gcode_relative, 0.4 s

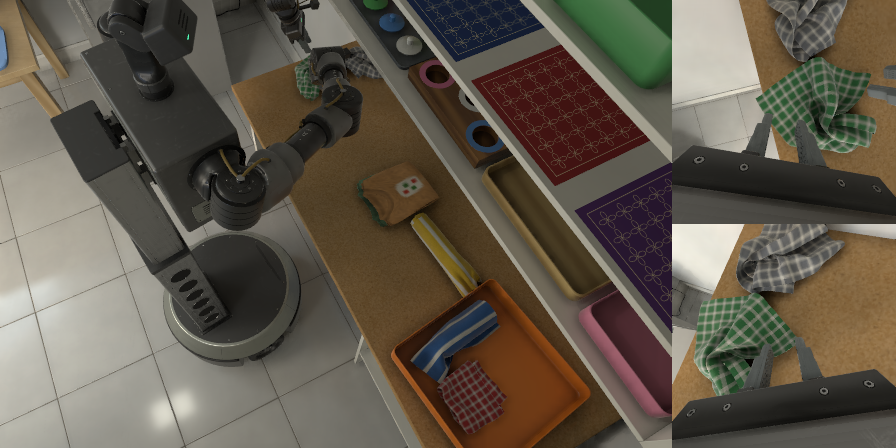R 617 158 894, 47 26 -84, 42 -91 -5, 32. L 617 333 925, 33 -18 -93, -56 -83 -4, 33. Base. Camera -63 -752 2175, 27 35 -90, 82 -57 2

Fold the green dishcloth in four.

T1 G91 G1 X11.2 Y-3.5 Z-8.3 A0.0 B0.0 C0.0 S37.7
